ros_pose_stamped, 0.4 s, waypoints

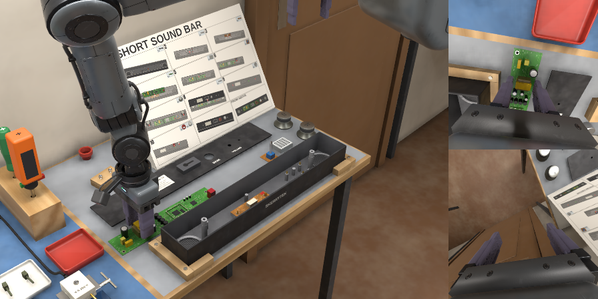R 580 -131 237, 0 0 -100, 0 100 0, 94. L 234 492 25, 0 0 -100, 96 27 0, 42. Base. Camera -614 724 835, 73 -37 -58, -45 -89 0
right_pose: {position: {x: 0.5798, y: -0.1308, z: 0.2372}, orientation: {x: 0.000, y: 1.000, z: 0.000, w: 0.000}}
right_gripper: {position: 0.0940}
left_pose: {position: {x: 0.2339, y: 0.4924, z: 0.0247}, orientation: {x: -0.606, y: -0.796, z: 0.001, w: 0.001}}
left_gripper: {position: 0.0416}
base: {forward: 0.0000, left: 0.0000, turn_left: 0.000}

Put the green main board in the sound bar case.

right_pose: {position: {x: 0.5798, y: -0.1308, z: 0.2371}, orientation: {x: 0.000, y: 1.000, z: 0.000, w: 0.000}}
left_pose: {position: {x: 0.2338, y: 0.4924, z: 0.0187}, orientation: {x: -0.606, y: -0.796, z: 0.000, w: 0.000}}
left_gripper: {position: 0.0016}
base: {forward: -0.0003, left: 0.0000, turn_left: 0.000}
